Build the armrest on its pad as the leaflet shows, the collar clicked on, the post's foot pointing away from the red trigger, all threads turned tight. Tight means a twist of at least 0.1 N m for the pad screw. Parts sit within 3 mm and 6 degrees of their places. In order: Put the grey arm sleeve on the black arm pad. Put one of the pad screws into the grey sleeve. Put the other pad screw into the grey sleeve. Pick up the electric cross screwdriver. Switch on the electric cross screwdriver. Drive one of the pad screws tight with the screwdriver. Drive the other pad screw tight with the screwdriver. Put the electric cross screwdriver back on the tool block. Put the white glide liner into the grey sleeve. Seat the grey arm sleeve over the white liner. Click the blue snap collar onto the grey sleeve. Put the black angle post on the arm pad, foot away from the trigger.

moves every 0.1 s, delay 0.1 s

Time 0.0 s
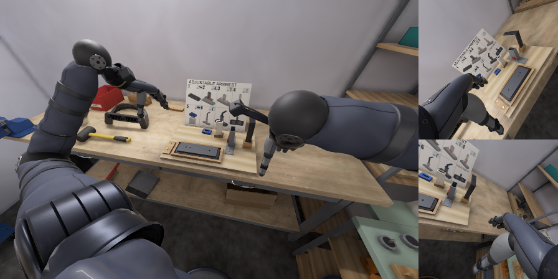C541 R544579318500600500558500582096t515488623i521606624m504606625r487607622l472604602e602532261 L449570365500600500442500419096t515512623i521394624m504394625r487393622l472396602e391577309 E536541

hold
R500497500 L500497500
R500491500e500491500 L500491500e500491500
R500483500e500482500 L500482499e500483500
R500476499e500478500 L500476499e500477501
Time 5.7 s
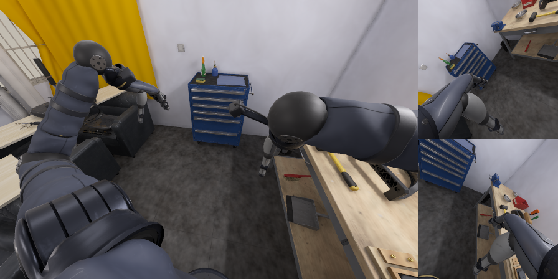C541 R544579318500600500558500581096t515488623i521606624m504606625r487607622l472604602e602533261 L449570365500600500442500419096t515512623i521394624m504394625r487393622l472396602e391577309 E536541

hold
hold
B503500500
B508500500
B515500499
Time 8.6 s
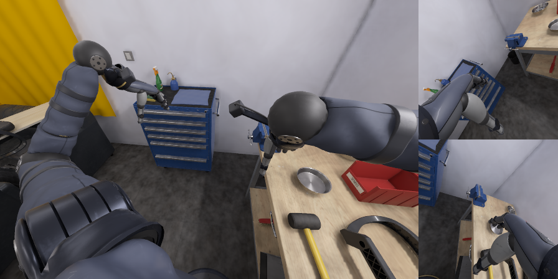C542 R544579318500600500558500582096t515488623i521606624m504606625r487607622l472604602e602533260 L449570365500600500442500419096t515512623i521394624m504394625r487393622l472396602e391577309 E536541

B528500498
B521500499
B514500500
B507500500
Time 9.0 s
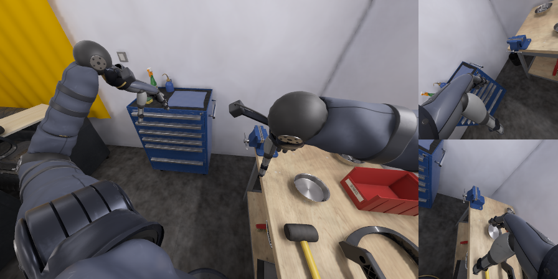C542 R544579318500600500558500582096t515488623i521606624m504606625r487607622l472604602e601533260 L449570365500600500442499419096t515512623i521394624m504394625r487393622l472396602e390577309 E536541

hold
hold
hold
hold
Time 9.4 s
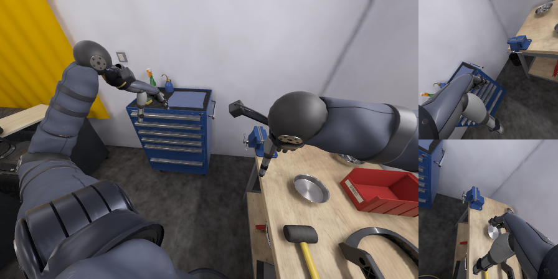C541 R544579318500600500558500581096t515488623i521606624m504606625r487607622l472604602e602533261 L449570365500600500442500419096t515512623i521394624m504394625r487393622l472396602e391577310 E536541

hold
B500500499
B500500496
B500500490
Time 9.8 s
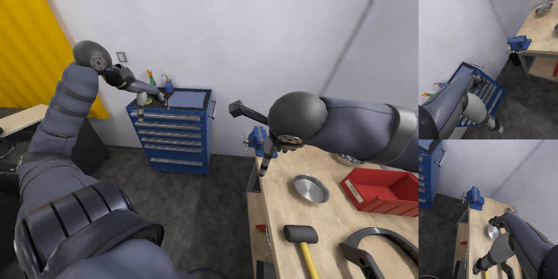C542 R544579318500600500558500581096t515488623i521606624m504606625r487607622l472604602e602533261 L449570365500600500442500419096t515512623i521394624m504394625r487393622l472396602e391577309 E536541

B500500483
B500500476
R502500500 L502500500 B500500469
B500500463
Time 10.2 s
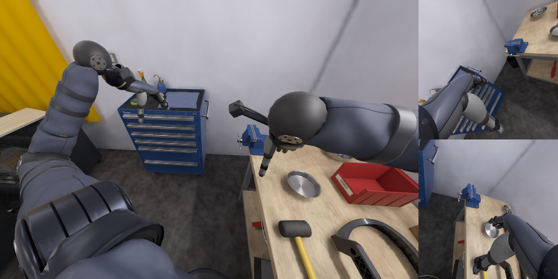C541 R544579318500600500558500581096t515488623i521606624m504606625r487607622l472604602e602533260 L449570365500600500442500419096t515512623i521394624m504394625r487393622l472396602e391577309 E536541

R501500499 B500500457
L501499500 B500500452
B500500447
B500500442
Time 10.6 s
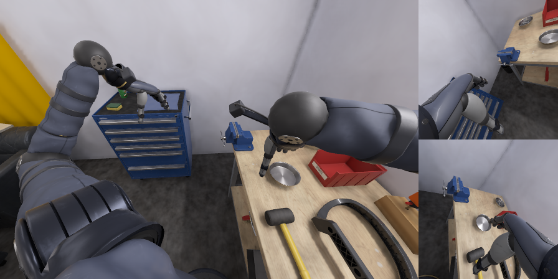C541 R544579318500600500558500581096t515488623i521606624m504606625r487607622l472604602e602533260 L449570365500600500442500419096t515512623i521394624m504394625r487393622l472396602e391577309 E536541

B500500437
R501500499 L501500499 B500500432
B500500428
B500500425
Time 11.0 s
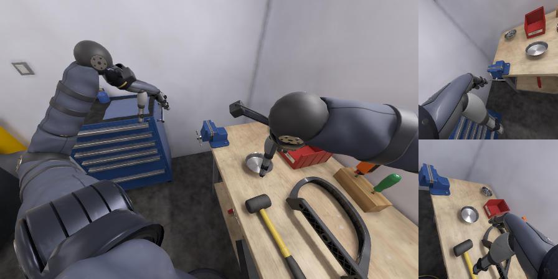C542 R544579318500600500558500581096t515488623i521606624m504606625r487607622l472604602e602533260 L449570365500600500442500419096t515512623i521394624m504394625r487393622l472396602e391577309 E536541

L501499500 B500500423
B500500421
B500500419
B500500417
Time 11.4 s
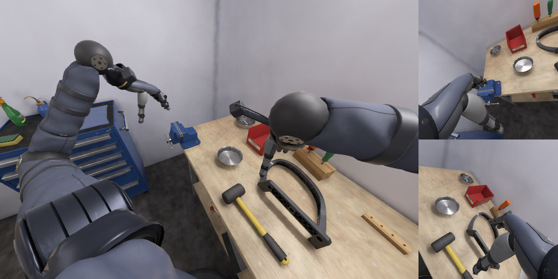C542 R544579318500600500558500581096t515488623i521606624m504606625r487607622l472604602e601533264 L449570365500600500442500419096t515512623i521394624m504394625r487393622l472396602e388577306 E536541

B500500416
B500500416
B500500417
B500500418
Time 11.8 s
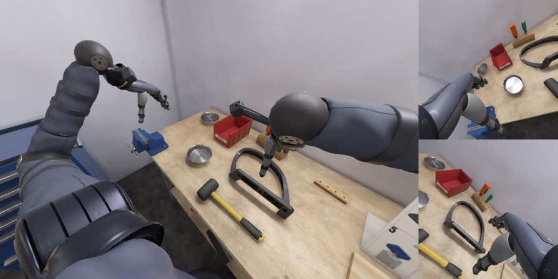C541 R544579318500600500558500581096t515488623i521606624m504606625r487607622l472604602e601533264 L449570365500600500442500419096t515512623i521394624m504394625r487393622l472396602e388577306 E536541

L500500499 B500500420
B500500422
B500500424
B500500427
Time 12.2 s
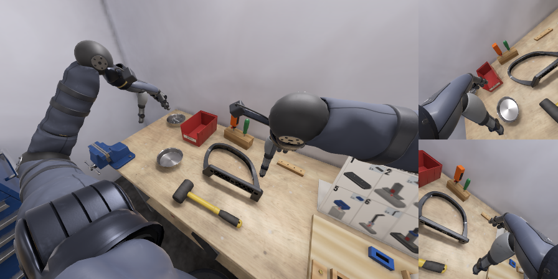C541 R544579318500600500558500582096t515488623i521606624m504606625r487607622l472604602e601533263 L449570365500600500442500419096t515512623i521394624m504394625r487393622l472396602e388577306 E536541

B500500431
B500500435
B500500440
L499500499 B500500445
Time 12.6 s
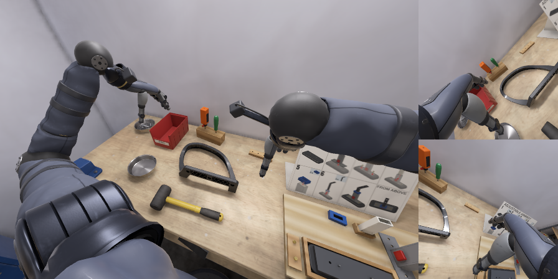C541 R544579318500600500558500582096t515488623i521606624m504606625r487607622l472604602e602533260 L449570365500600500442500419096t515512623i521394624m504394625r487393622l472396602e391577309 E536541

B500500450
B500500455
B500500462
L499499500 B500500468
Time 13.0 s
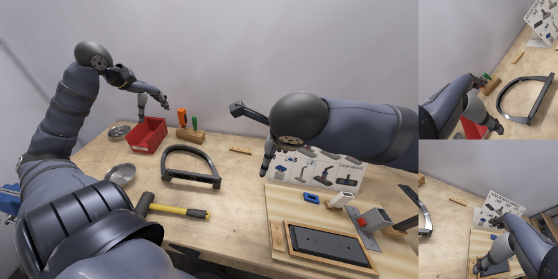C541 R544579318500600500558500582096t515488623i521606624m504606625r487607622l472604602e602533260 L449570365500600500442500419096t515512623i521394624m504394625r487393622l472396602e391577309 E536541

B500500474
R499500500 L499500499 B500500480
L499500499 B500500487
R499500501
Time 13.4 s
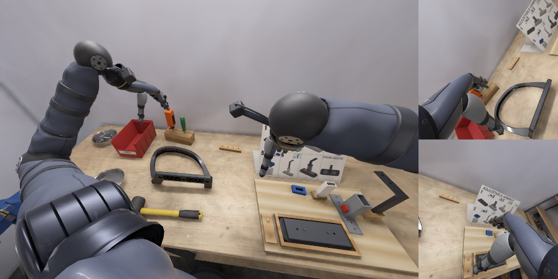C541 R544579318500600500558500582096t515488623i521606624m504606625r487607622l472604602e602533261 L449570365500600500442500419096t515512623i521394624m504394625r487393622l472396602e390577309 E536541

L499500500
R499499500
hold
hold
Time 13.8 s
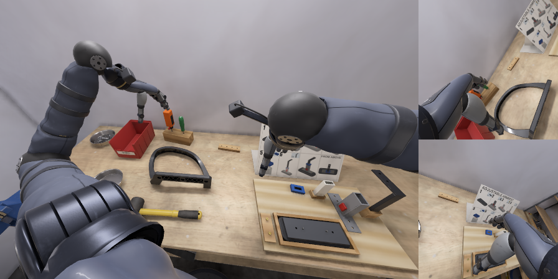C541 R544579318500600500558500582096t515488623i521606624m504606625r487607622l472604602e602533261 L449570365500600500442500419096t515512623i521394624m504394625r487393622l472396602e391577309 E536541

hold
E496500
E476500
E445500
E417501
